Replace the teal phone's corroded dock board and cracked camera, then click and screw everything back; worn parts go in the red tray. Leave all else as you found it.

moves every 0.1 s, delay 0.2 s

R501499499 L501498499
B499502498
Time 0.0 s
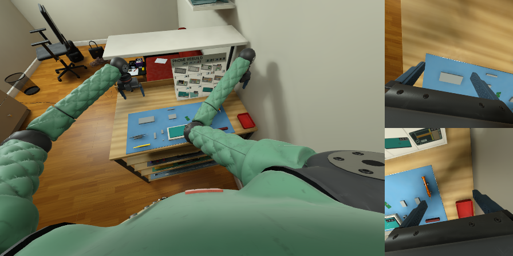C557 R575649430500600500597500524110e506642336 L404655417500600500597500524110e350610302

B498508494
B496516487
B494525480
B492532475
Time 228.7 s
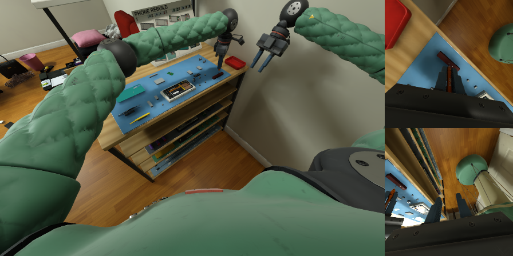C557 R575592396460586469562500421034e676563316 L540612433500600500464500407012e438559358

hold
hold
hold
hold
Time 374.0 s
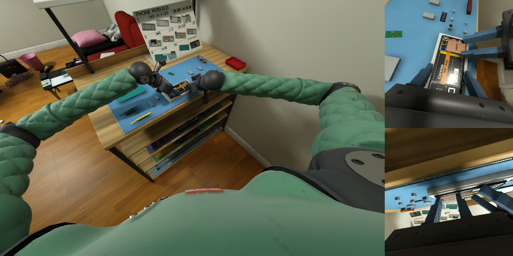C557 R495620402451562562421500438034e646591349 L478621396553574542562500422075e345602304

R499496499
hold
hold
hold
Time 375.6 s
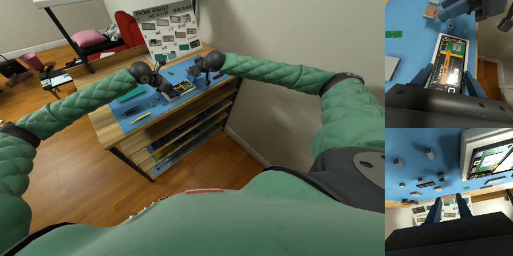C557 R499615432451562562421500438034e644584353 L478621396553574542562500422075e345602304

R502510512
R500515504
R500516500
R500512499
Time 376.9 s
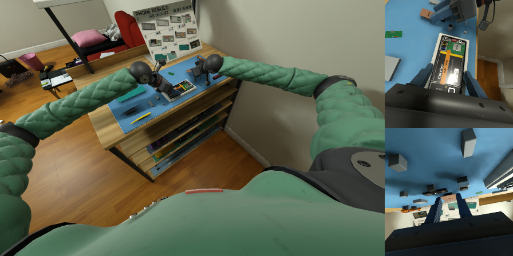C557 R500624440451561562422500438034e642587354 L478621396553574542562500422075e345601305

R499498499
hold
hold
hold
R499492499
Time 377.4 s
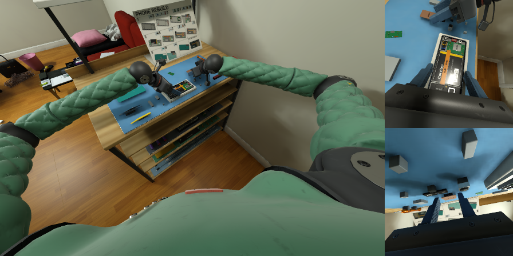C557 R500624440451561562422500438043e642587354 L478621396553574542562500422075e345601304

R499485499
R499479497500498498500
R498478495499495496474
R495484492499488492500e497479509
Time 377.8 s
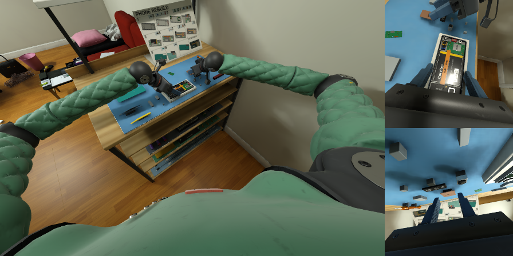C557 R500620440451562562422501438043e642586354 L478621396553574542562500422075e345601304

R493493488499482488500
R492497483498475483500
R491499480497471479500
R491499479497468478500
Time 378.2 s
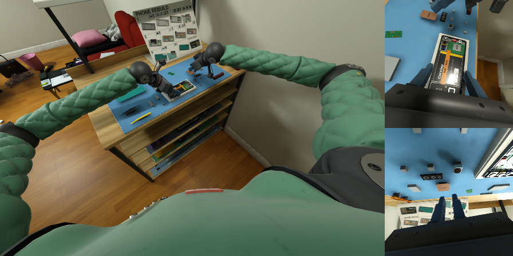C557 R498616436449570550437510423017e642578357 L478621396553574542562500422075e345601305

R491500478497468478500
R492499478497468478500
R493498479497469478500
R494498480497468477500
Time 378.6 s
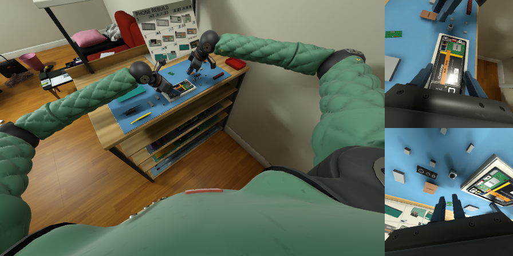C557 R495616428457587525484520403017e636568363 L478621396553574542562500422075e345601304

R494498481497468478500e462483523
R494498482497470479500e463484521
R496497485498475482500e466485518
R497498487498480486500e472489514
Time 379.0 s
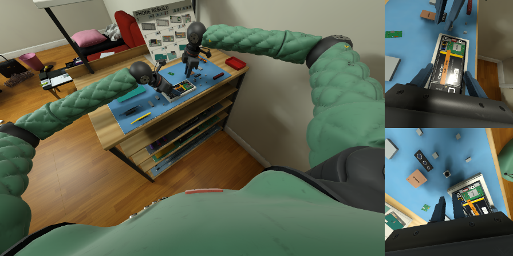C557 R493616419480598506536513407017e624561371 L478622396553574542562500422075e345601304

R498500492498486490500e478496510
R499505495499492493500
R500511496500496496500
R500510498
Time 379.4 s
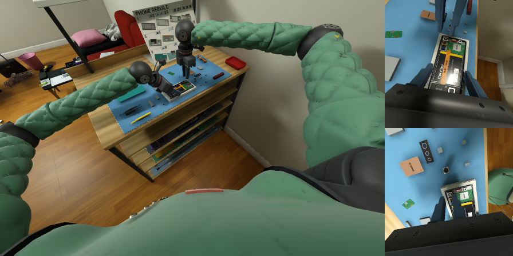C557 R492616415498600500560501420017e614556376 L478621396553574542562500422075e345601304

R500506500
hold
hold
hold
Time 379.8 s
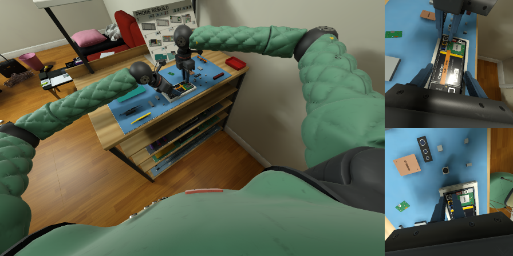C557 R491620415500600500562500422017e612557377 L478621396553574542562500422075e345601304

hold
hold
R501499499
hold
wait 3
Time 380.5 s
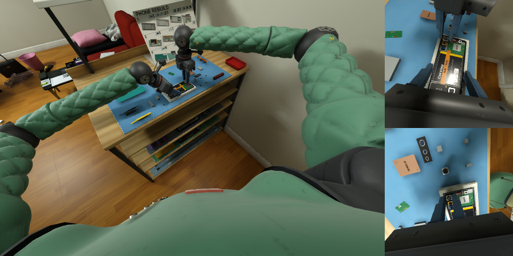C557 R492620415500600500562500421017e612557377 L478621396553574542562500422075e345601304

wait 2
R500501499
R499503499
R499503499
R500502499
hold
R500500499
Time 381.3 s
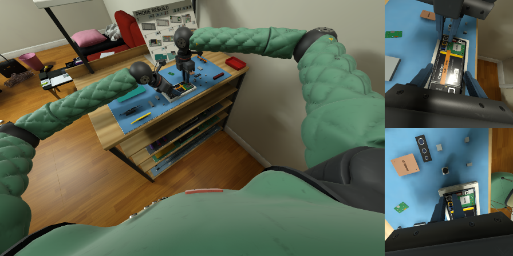C557 R491622415500600500562500421017e612558377 L478621396553574542562500422075e345601304

hold
hold
R500500499500500500483
hold
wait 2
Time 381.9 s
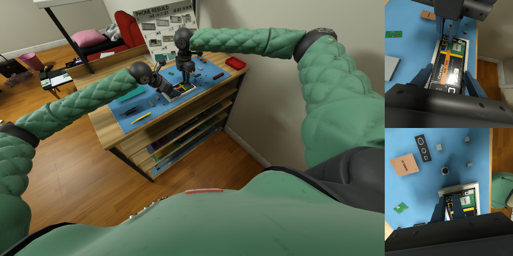C557 R492622415500600500562500421017e612558377 L478621396553574542562500422075e345601304

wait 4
R500499499
R500497499
R500496499
R500495499
R500496499
R500496500
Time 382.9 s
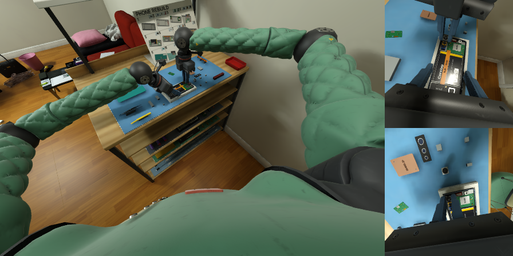C557 R492621414500600500562500421013e612558377 L478621396553574542562500422075e345601304

R500496500
hold
hold
R500498499
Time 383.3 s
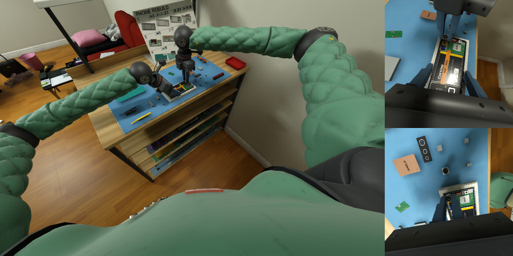C557 R492620415500600500562500421013e612557377 L478621396553574542562500422075e345601304

hold
hold
R500499499500500500507
hold
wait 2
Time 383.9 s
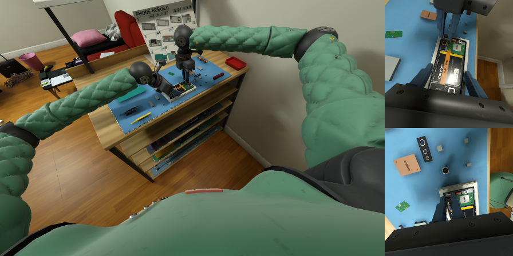C557 R492620415500600500562500421013e612557377 L478621396553574542562500422075e345601304

hold
R500493499 L500506500500500501512
R501487499 L500505500
R505486502500502500500 L501501498
R510488507500506500500 L502496496500501501500
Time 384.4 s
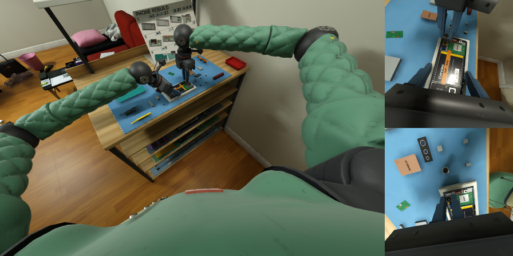C557 R492618415500600500562500421013e612557377 L477621396553574543563500422086e345601304

R520492514500511500500 L499493494
R529496520500516500500 L493491491
R537498526500521500500 L486495487
R540499529501524500500e518500491 L482498485
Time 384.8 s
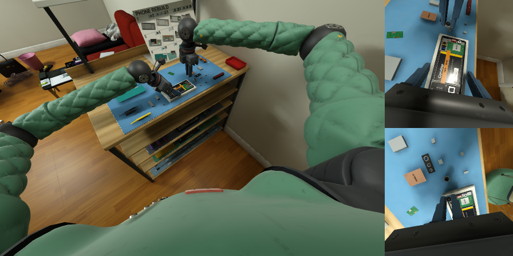C557 R498615419500600500552500415013e615555375 L477620394553574542562500421087e345600303

R542499531501524500500 L484501487
R542498531500524500500 L489502491
R542499531500524500500 L495504495
R542499531501524499500 L499504498
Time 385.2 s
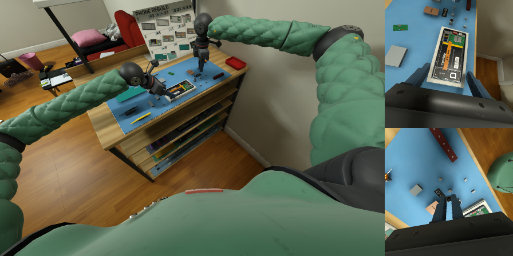C557 R516614432500600500519500402013e625554371 L470619389553574542562501421087e339599297

R543498531501525499500 L500503499
R541497530500524500500
R542497531500525500500e503500498
R541498530501524500500e501499500
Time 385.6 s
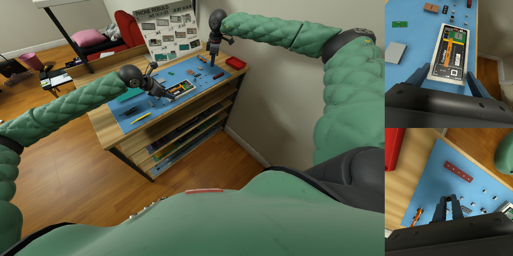C557 R534614446500600500482500402013e632555366 L469621389553574542562500421087e338599295

R543497532501525499500 Le502501503
R541498530501524499500
R538496529501522500500
R536499526500521500500
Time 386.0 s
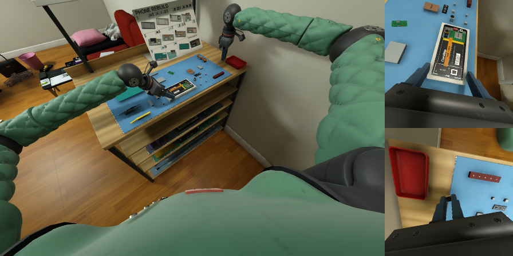C557 R552614460500600499448500415013e635553364 L469620389553574542562500421087e337599295

R529498521500517499500
R522499516501513499500
R513503509501508500500
R507506504501504500500
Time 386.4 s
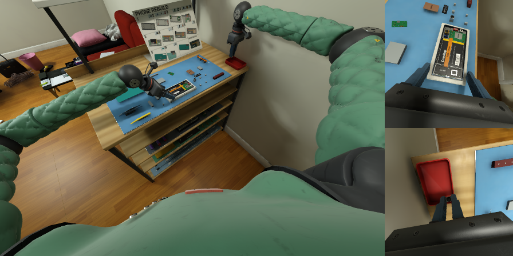C557 R567614471500600499426500433013e635553364 L469621389553574542562500421087e337599295

R502506501
R500504499
hold
hold
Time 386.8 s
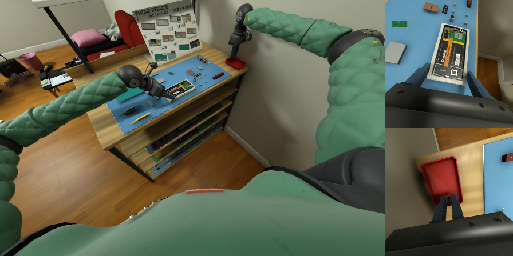C557 R570617473500600500422500438013e635555364 L469621389553574542562500421087e337599295

hold
R499498499
hold
R498498499
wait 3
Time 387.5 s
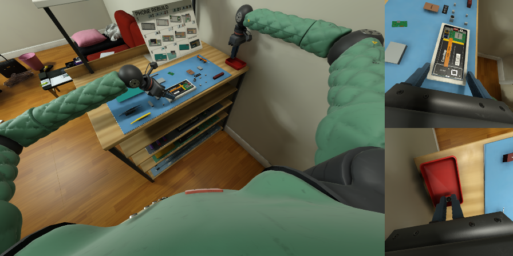C557 R570617473500600500422500437013e635555364 L469621389553574542562500421087e337599295

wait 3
R498502501
R498507502
R499513502
R500515500
R500513499
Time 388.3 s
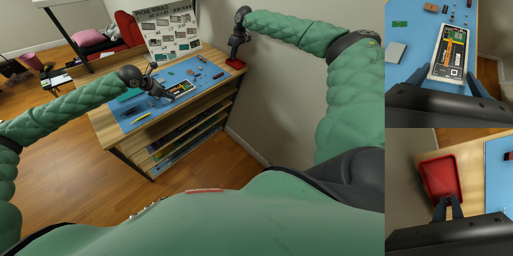C557 R569619474500600500422500437013e634556365 L469621389553574542562500421087e337599295

R500509498
R499505498
R499502499
hold
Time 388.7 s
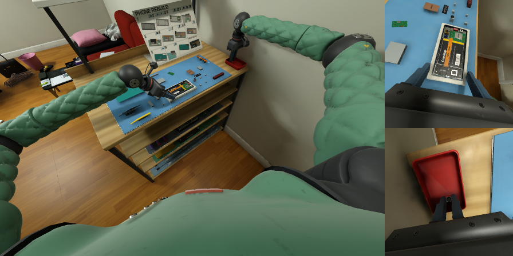C557 R569626474500600500422500437013e634558365 L469621389553574542562500421087e337599295

hold
R500498498500501500510
hold
hold
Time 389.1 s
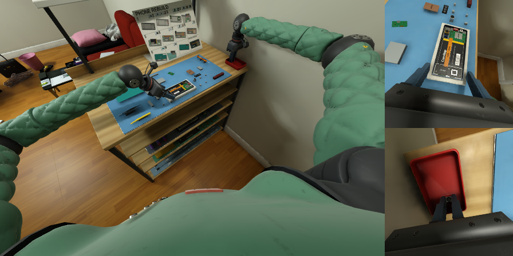C557 R569627475500600500422500438013e634559365 L469621389553574542562500421087e337599295

R499498499
hold
R499498499
hold
hold
L500498499500500500494
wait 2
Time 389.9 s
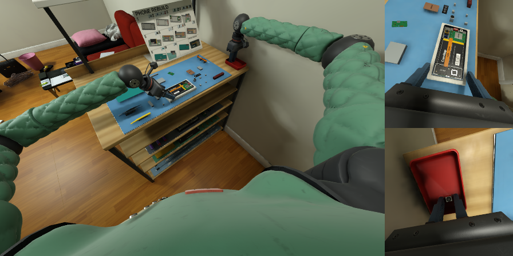C557 R569627475500600500421500438023e634559365 L469621389553574542562500421087e337599295

L499499499500500500494
hold
L499499498500500500494
hold
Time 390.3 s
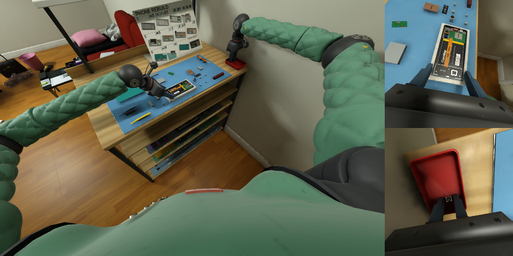C557 R569627475500600500421500438023e633559365 L469621389553574542562500421076e337599295

hold
L499500499
L499502499
L499504499
L499506499
hold
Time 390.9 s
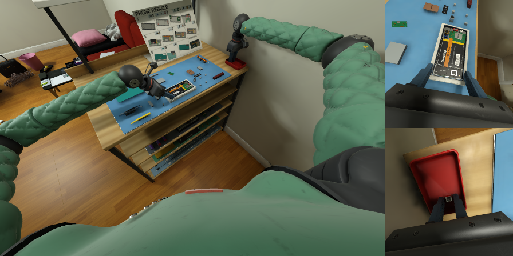C557 R569627475500600500421500438023e633559365 L469621389553574542562500421075e337599295

L499506499
hold
hold
R499491499
R499484499
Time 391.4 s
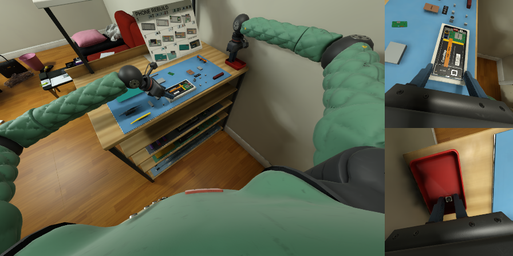C557 R569627475500600500421500438023e633559365 L469621389553573542562500421075e337599295

R498476498500499500500
R495473495500498501525
R488477489500495503500
R480485484501492505500
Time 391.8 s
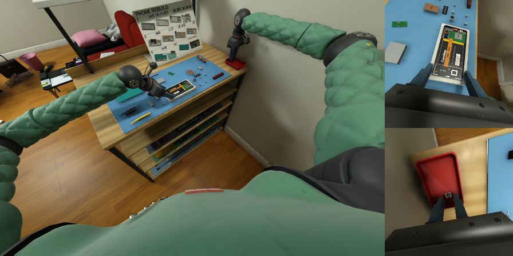C557 R568620475500600500422500437023e633557365 L469621389553573542562500421075e337599295

R469493476501488508500
R461497468501485510500
R456498464501483511500
R455498463501482512500e503510497
